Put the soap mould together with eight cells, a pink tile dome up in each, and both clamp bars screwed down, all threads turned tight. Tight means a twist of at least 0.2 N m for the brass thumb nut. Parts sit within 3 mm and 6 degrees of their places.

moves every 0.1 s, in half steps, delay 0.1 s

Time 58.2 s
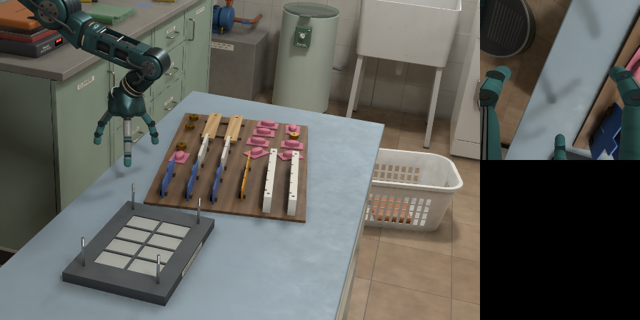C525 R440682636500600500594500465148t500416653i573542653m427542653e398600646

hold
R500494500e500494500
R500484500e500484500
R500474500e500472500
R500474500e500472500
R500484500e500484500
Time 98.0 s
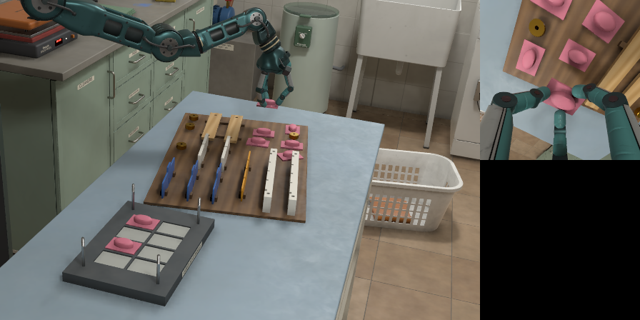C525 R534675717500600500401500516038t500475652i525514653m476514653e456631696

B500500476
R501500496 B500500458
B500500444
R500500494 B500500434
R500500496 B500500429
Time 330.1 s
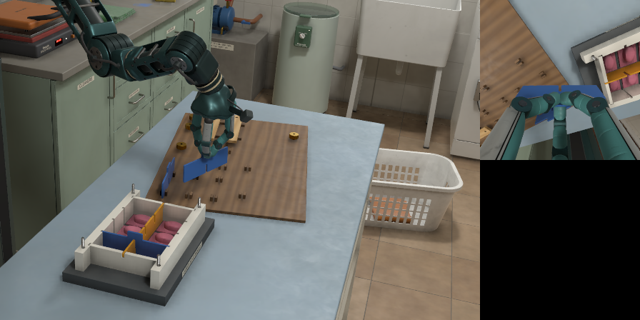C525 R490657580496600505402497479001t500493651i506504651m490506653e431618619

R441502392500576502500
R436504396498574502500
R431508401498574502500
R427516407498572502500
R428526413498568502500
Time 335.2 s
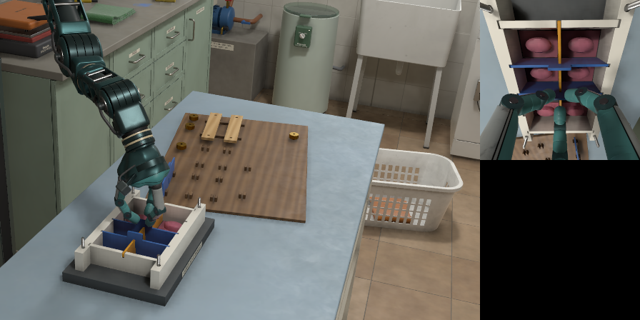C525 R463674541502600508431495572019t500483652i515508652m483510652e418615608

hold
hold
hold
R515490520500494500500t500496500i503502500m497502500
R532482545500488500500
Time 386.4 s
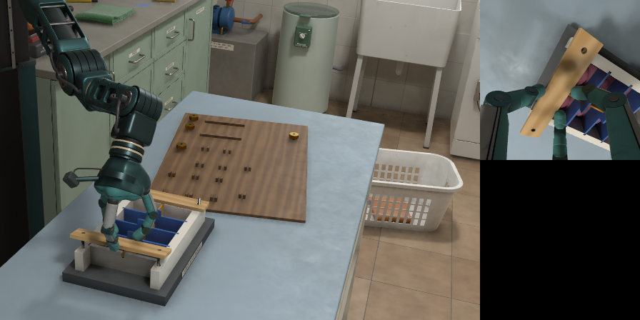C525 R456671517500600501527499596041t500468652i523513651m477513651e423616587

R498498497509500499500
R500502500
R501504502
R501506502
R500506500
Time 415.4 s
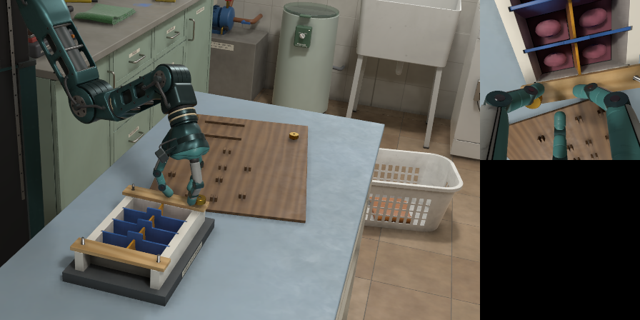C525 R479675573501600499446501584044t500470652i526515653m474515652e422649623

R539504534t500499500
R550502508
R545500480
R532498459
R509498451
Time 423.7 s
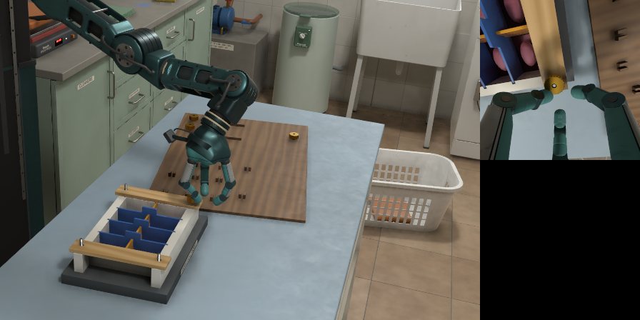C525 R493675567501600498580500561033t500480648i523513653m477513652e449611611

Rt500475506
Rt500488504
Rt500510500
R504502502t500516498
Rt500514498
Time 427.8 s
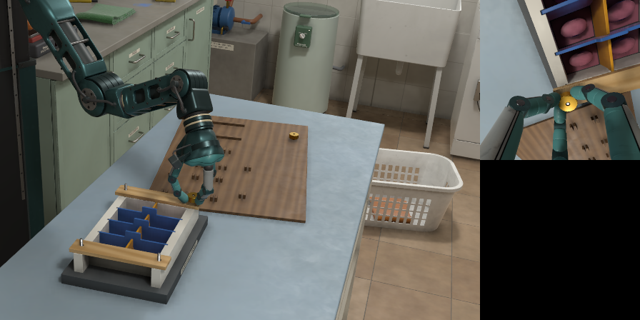C525 R488676565500600500460500592016t500494650i522513652m486508651e430640617

R501500514500564500500t500517488m528484479
R500500520502564499500
R503500525502564499500
R507500527503564500500
R514498529502562499500t500512492m522487483
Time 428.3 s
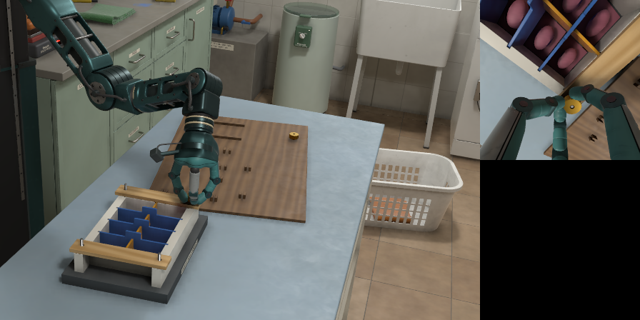C525 R487677563500600499509501600005t500500646i520512651m492504648e435635616

R518498529502562499500i472484482m521488484
R522498526500564497500
R523498525499564498500
R528496522499562498500
R531496519500562497500i477486484
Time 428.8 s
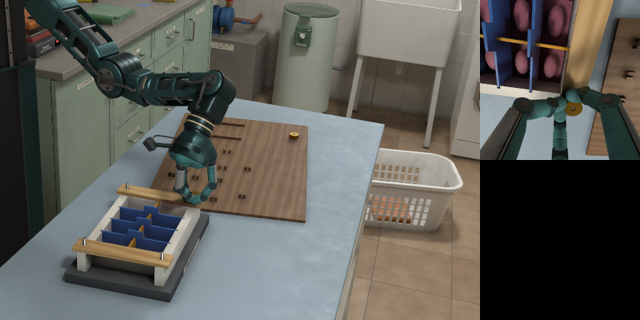C525 R485677565499600500564501577001t500501646i514508649m492505649e442623613

R532494514500558497500t500512492i478487484m521488484
R531494512500538497500m522487483
hold
Rt500512492i479488485m524486482
R524494510499500496500
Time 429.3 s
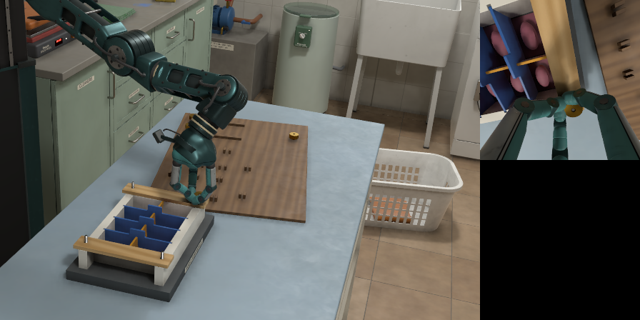C525 R486677566498600500585502552000t500502646i511506648m492505649e447612609

hold
Ri479488484
Rt500512492
Rt500503497i486492490m517490488
Rt500486504i500500499m500500498
R523496511t500475506i511506503m488507502
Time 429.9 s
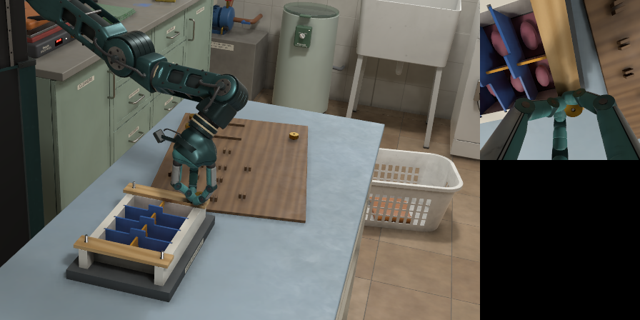C525 R486677566499600500585501552000t500502646i511506649m491505650e447613610

Rt500477506i513507504m487508503
Rt500482504i514508504m485509504
R520496508i513508503m488507503
Ri512507503m490506503
Rt500499500i504502501m498501501
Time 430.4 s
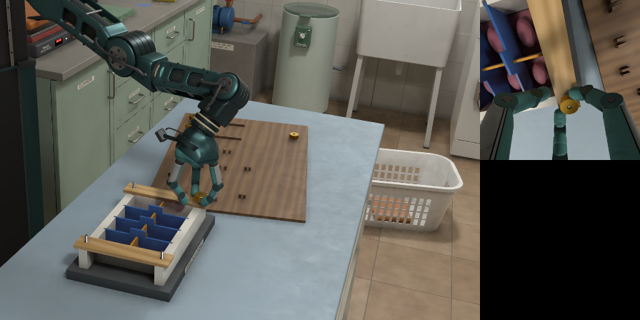C525 R489676567500600500585500553039t500474653i525514653m475514653e448612610

R498500497i498499500m502499500
Ri496498499m504498499
Ri496498499m503498499
Ri497498499
R503500500500496500500t500497500i499499499m498501500
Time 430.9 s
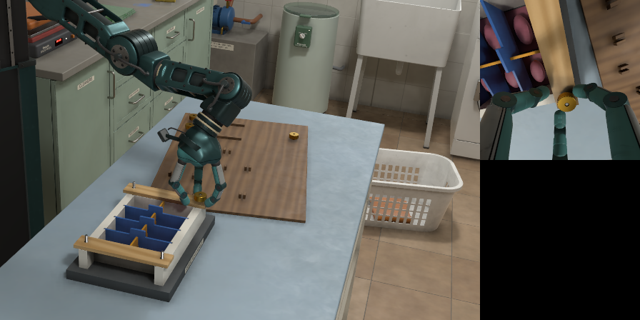C525 R488676567500600500585500552040t500474652i526515653m476514653e447612610

R501498502500480500500t500496500i500500499
R502498506500462500500
R501498509500454500500
R504496509500454500500
R505498506498472501500
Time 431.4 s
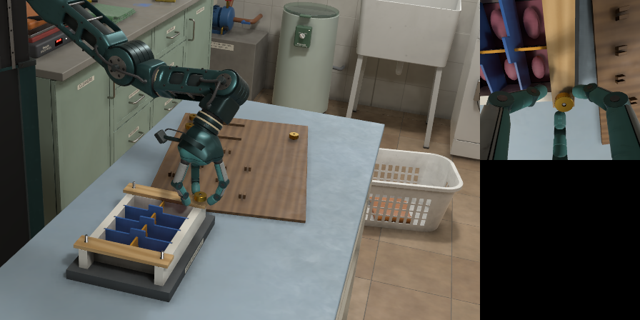C525 R489676568500600500569500573043t500470652i526515652m474515653e444623614

R504500509
R498500524500498500500
R490500541i501500500
R502500550
R524500547
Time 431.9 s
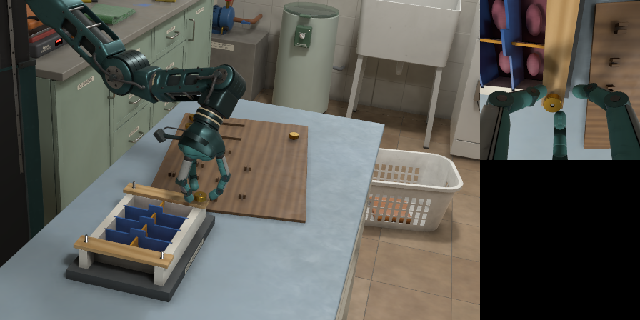C525 R489676573500600500562500579043t500470652i526515652m474515653e442628618

R546500526
R553500501
R545500473
R539498448
R503504439
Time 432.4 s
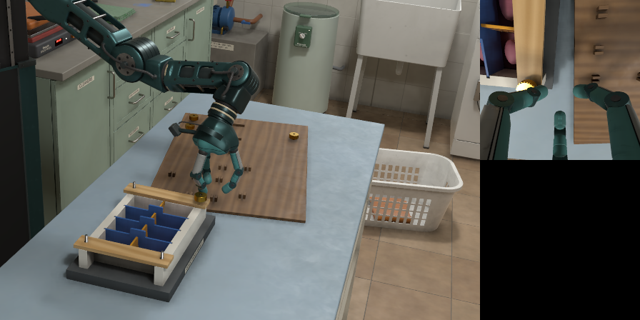C525 R498675577499600500562501578041t500474651i526515652m474515653e451612617

R473502445t500494502
R449502467t500493502
R441500493
R456500524t500499500
R477502546t500501500
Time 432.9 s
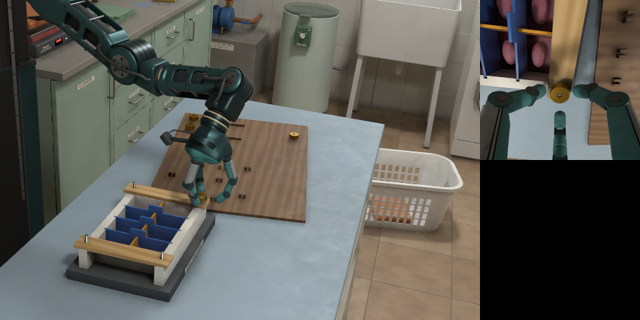C525 R491675568500600500562500578045t500468653i526515652m474515653e445621615

R506502553
R526502543
R544500523t500501500
R550498501
R543498474
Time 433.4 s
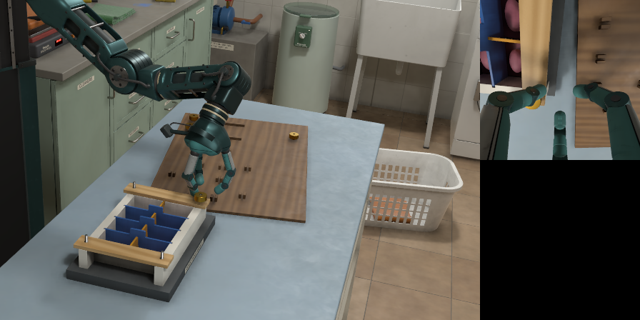C525 R494676579498600500562501578044t500469653i526515652m474515653e447622620

R539498448
R506504439
R475504444t500493501
R450504465t500491502
R434500491t500488503
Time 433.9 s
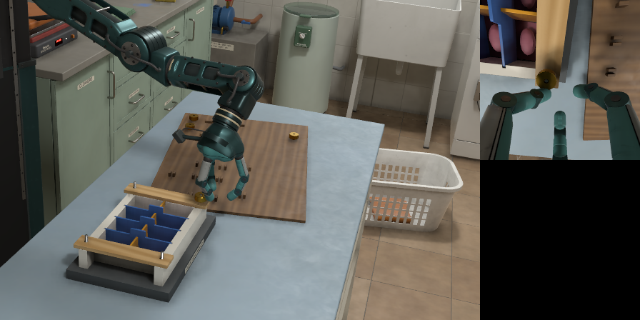C525 R497676569499600500562501578041t500473651i526515652m474515653e448616614

R450498523t500497501
R473500542t500501500
R490504520
R493502487
R494500477t500501500
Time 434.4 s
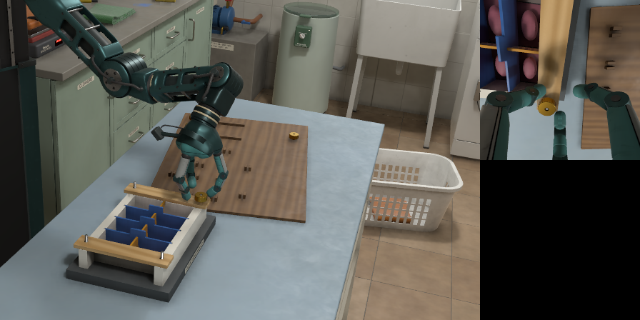C525 R488676573500600499562501578045t500469653i526515652m474515653e441629617

hold
hold
hold
R504500495500470500500t500503500i498499500m502499499
R507500493500438500500t500503499i497498499m506497498
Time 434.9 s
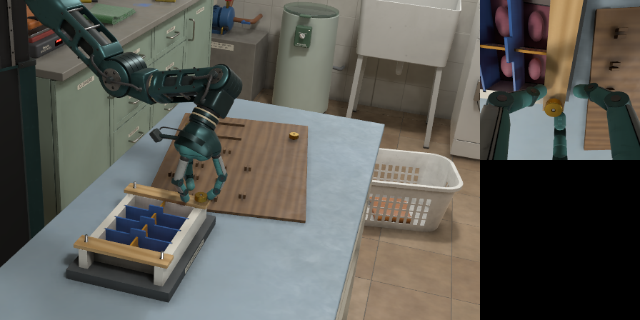C525 R487676571500600500561500579045t500470653i526515652m472516653e441629617

R505500494500424500500t500511496i487492495m515491494
R505500496500422500500t500518492i478487489m524486488
R505500496500422500500t500499501i501501501m498501501
R505502496500422500500t500497502i505503503m500500501
R505502496499422498500t500500501i505503504m504498499
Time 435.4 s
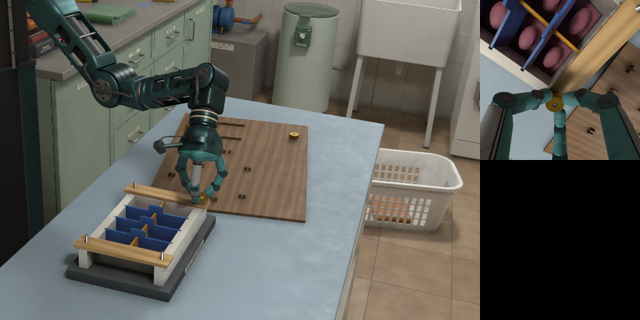C525 R489676569499600500504500600021t500478650i511506646m481511650e435636619

R505500496500422497500t500504499
R506500495502422499500t500498501i504502502m497502501
R505500494500428500500m494503502
R504500495499454498500t500496502
R502500499499482498500
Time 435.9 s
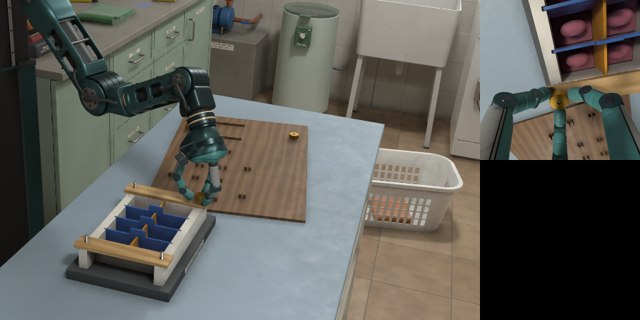C525 R490676568499600500440500580032t500475652i520512652m480512651e429641617

R500500500500496500500m499500500
Rt500500499
R500500500
Rt500504499i498499500m502499500
Rt500509500i496497500m507496500
Rt500510500m509495500
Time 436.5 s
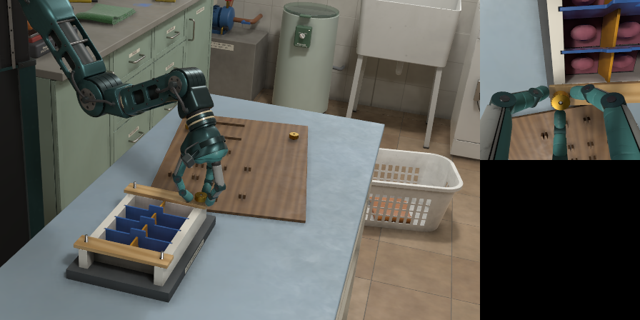C525 R491676568500600499433501575034t500475652i522513653m478513652e428641617

Rt500504500i496497500m504498500
Rt500503500i495497500
Rt500501500i499499500m502499500
Rt500509496i490494494m512493494
Rt500515492i483490489m520488489
R500500500500504500500t500514493i483490490m519489489
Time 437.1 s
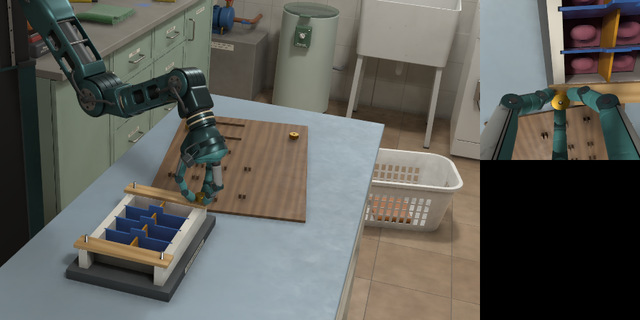C525 R491676568500600499434500575021t500482652i517510652m483510652e428641617

R498500501500524500500i485491492m517490491
R498498501500546500500t500513494i483491491m519489489
R500498500500558500500t500516492i481489489m521487487
R500500500500562500500t500518490i479488487m523486485
R499500498500564500500t500519490i478488487
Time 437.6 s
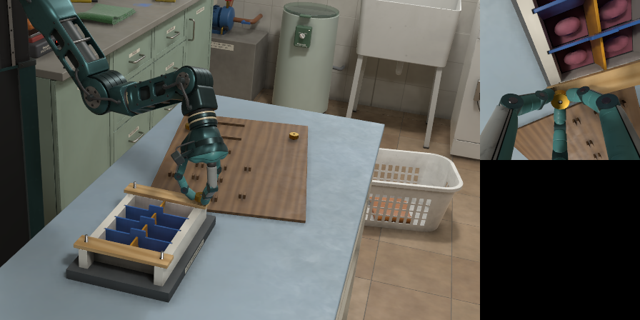C525 R491676568500600500465500594020t500483652i517510652m485509651e432639618

R497500500500564500500i477487486m521487486
R496498501500562500500i476486485m521487487
R497498502501562502500
R497500502501562502500
R495500504500564500500
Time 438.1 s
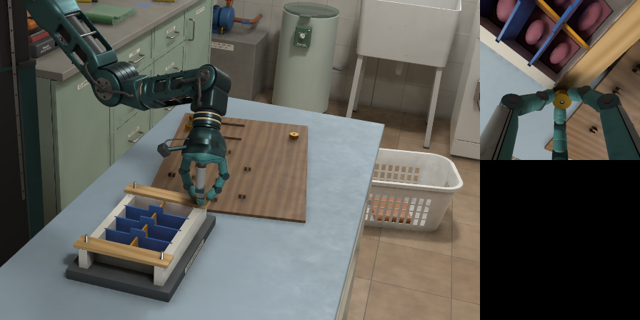C525 R491676568500600500519500598019t500484651i518510652m486508651e438632617

R496498505500564500500
R501500504500564500500
R503500500501564502500t500517491i479488487m524486485
R502500499501564502500
R499500498501564502500i481488488m522487486
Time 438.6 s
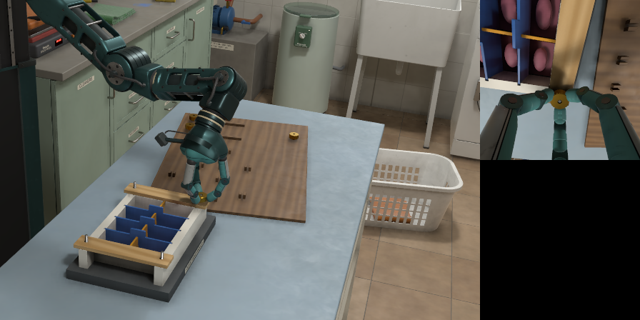C525 R491676568500600499567500574019t500483652i517510652m485508651e445620614

R500500503500558500500i478487487m520488487
R499500506500538500500
hold
Ri476485486
hold
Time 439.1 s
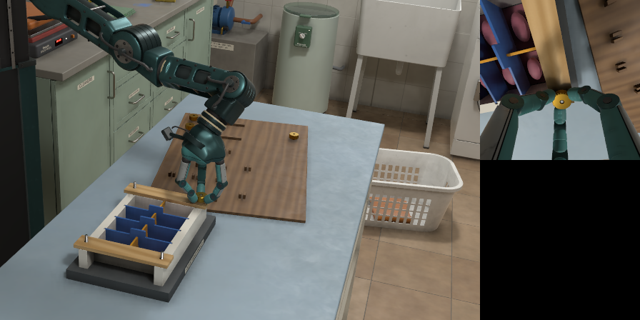C525 R490676568499600499585501553020t500484652i518510652m485509651e449609611

Rt500513493i482489490m516490491
Rt500505498i494496497m506496497
R502500503t500499500i501500500m501500500
Rt500499500i502501500m500500499
Rt500499500i502501500m499500500
Rt500499499i502501500m499501499
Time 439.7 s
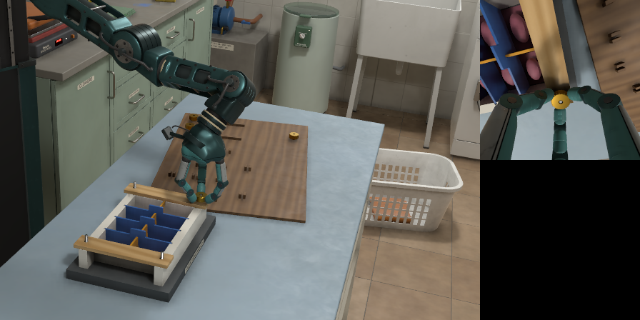C525 R490676568500600499585501553024t500480652i519511652m483510652e449609611

Rt500495499i505503500m495503500
Rt500493499i504502500m495503500
Rt500494500i502501500
Rt500497501m498501501
hold
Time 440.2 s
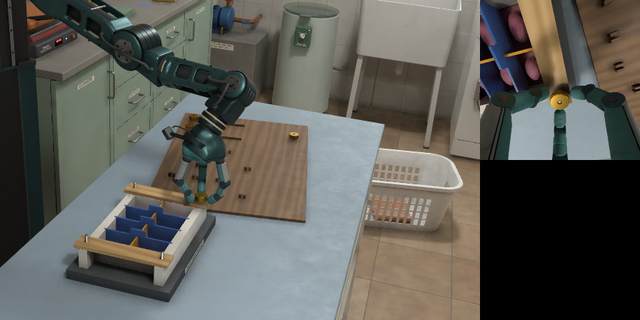C525 R491676568500600500585500553036t500473652i523513652m478513652e449609611

hold
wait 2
R500500500500474500500
R500500500500448500500
R498502501500432500500
R500500500500428500500
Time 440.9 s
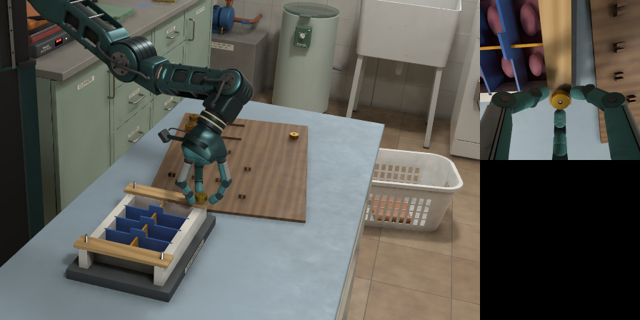C525 R491676568500600500571500571036t500473652i523513652m478513653e447617613

R498500501500428500500
R500500500500428500500
R499502498500426500500
R499502498500426500500
R498500501500426500500
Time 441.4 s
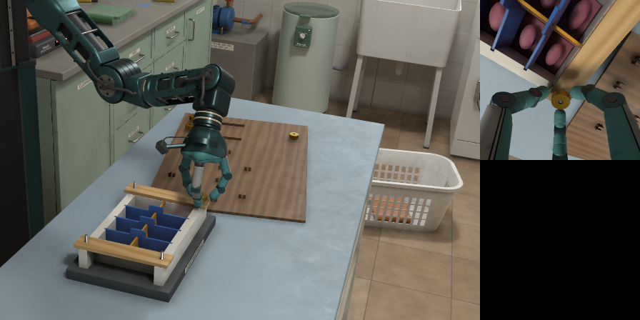C525 R491676568500600500506500600036t500473652i523513652m478513653e437634618

R500500500500430500500
R499500498500452500500
R499500498499478498500
R500500500
hold
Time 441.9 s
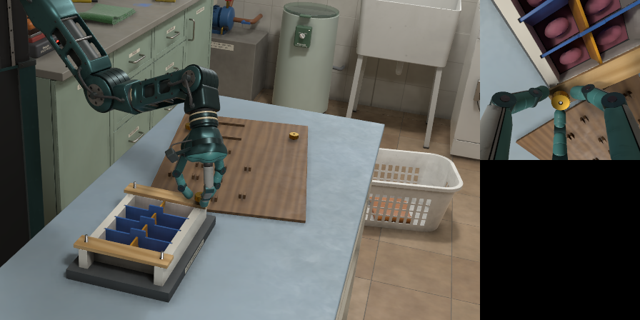C525 R490676568500600499471501596036t500473652i523513652m478513653e432639618

Rt500501500i499500500m502499500
Rt500507500i494497500m505497500
Rt500510500i492495500
Rt500505500i496498500m505497500
Rt500505500i496498500m505497500
Rt500505497i493496496m508495496
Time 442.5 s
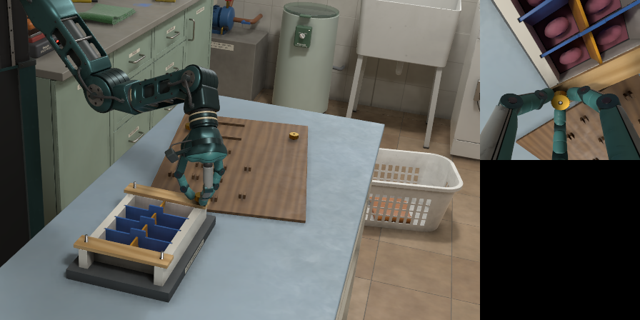C525 R491676568500600499471501596024t500481653i518510653m482510653e432639618

Rt500512494i485491492m516491491
Rt500513493i482490490m518490489
R500500500500502500500
R500498500500520500500i483490490
R500498500500542500500t500513494m517490490
R500498500500554500500t500514493i482489489m519489489
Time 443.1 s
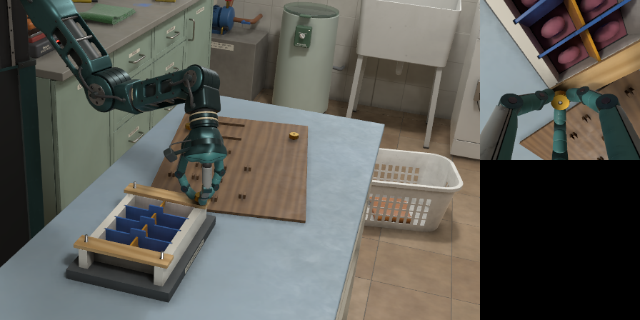C525 R491676568500600500485500599020t500483652i516509652m484510652e434637618

R500498500500558500500t500516492i479488487m521488487
R498498501500558500500t500517491i476486485m522487486
R497498502500560500500t500518490i474485483m522487485
R497498502500560500500
R501498502500560500500i476486484m525486484
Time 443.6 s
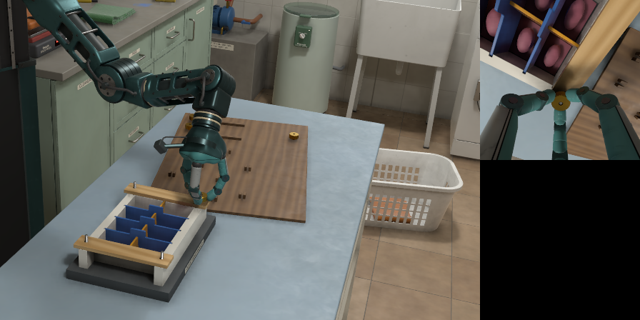C525 R490676568500600500536500593019t500484651i515509651m482510652e440630617

R504498499500560500500
R506498498500562500500t500518490i476486484m528484482
R502500496500562500500t500521488i476486483
R499500498500560500500t500523488
R498500501500542500500i473484481
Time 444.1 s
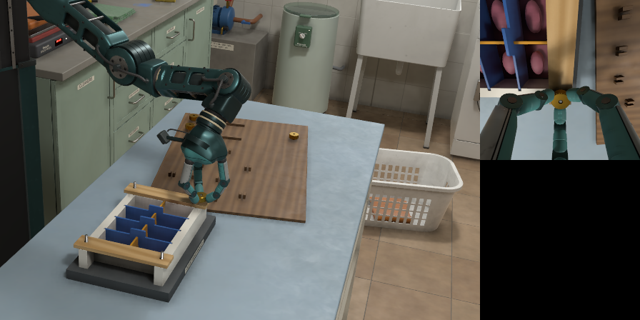C525 R491676568500600499574500567019t500483651i517510652m486508651e446619613

hold
hold
Rt500519489i471483480m524487484
Rt500516491i475485484m520489487
Rt500507497i489493495m509495496
Rt500499500i500500501m500500501
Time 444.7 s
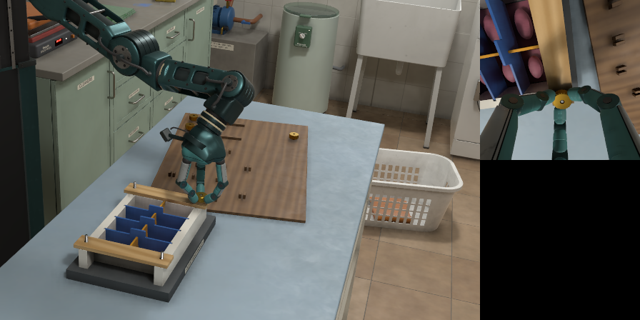C525 R490676567500600499582501558020t500484651i518511652m485508651e448613611

Rt500499500i501500500m499500500
Rt500499500i502501500m499500500
Rt500499499i502501499m499501499
Rt500496499i504502499m496502499
Rt500494500i503502500m495503500
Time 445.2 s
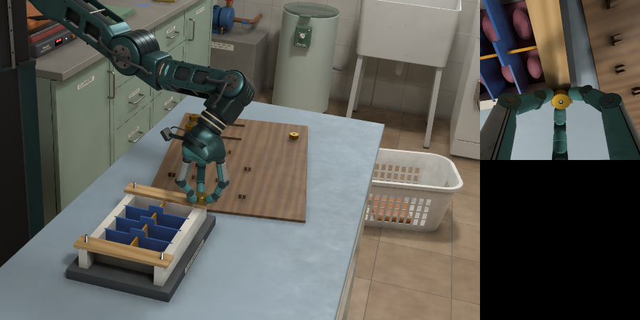C525 R490676568500600499582500557027t500479651i521512652m483510651e448613611

Rt500494501m495503501
hold
hold
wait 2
R503480500t500501500
R507462507498498497500
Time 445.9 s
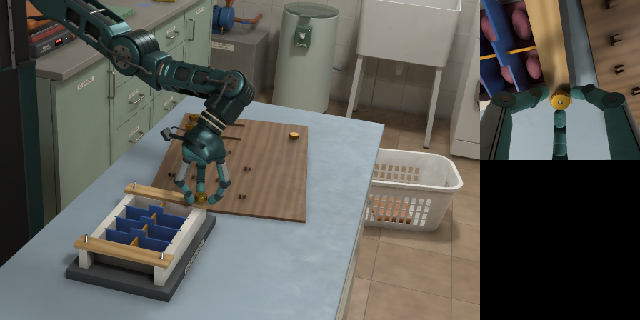C525 R490676568500600499582500557036t500474652i523513652m478513652e448613611

R529460526491488487500
R546474551485476479500
R559484576481466474500
R563490590480462472500
R559494598482460476500
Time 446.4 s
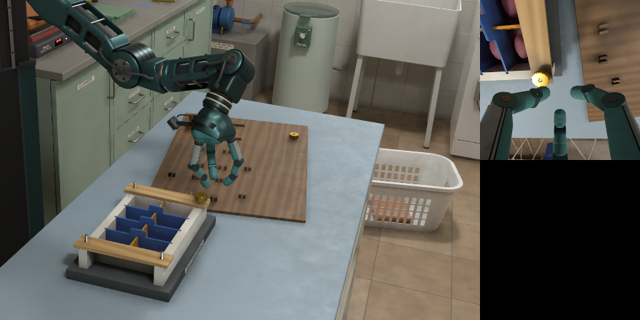C525 R499668577514599491573496569035t500475652i523513652m478513652e446625621

R551494601486460481500
R540496607489460488500
R529498609493460493500
R520500614494460499500
R513500614496462501500
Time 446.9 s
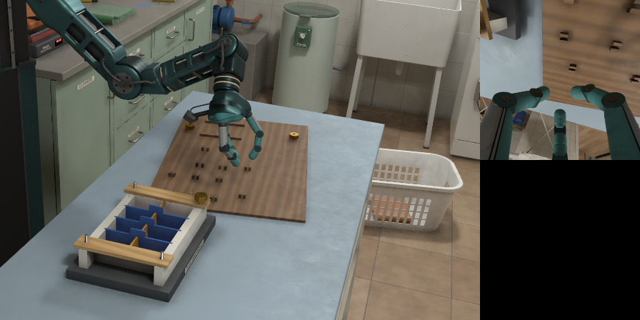C525 R512667606533594489540497592035t500475652i523513652m478513652e441639641

R506500614494460502500
R502500612494460502500
R497500613496460501500
R493500613496460501500
R486500614496458501500
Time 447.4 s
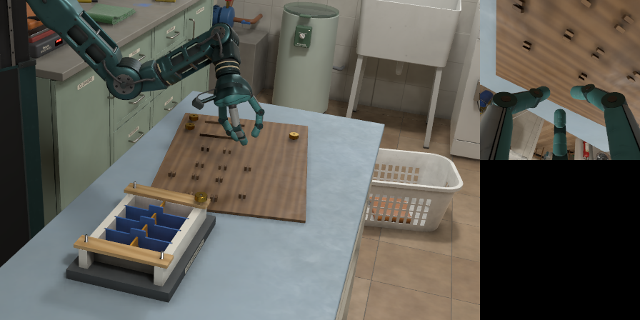C525 R513667636534594496506503600035t500475652i523513652m478513652e436644655

R480500613496458501500
R476502611496460501500
R472502611494458499500
R467504608494458499500
R460506605494458499500
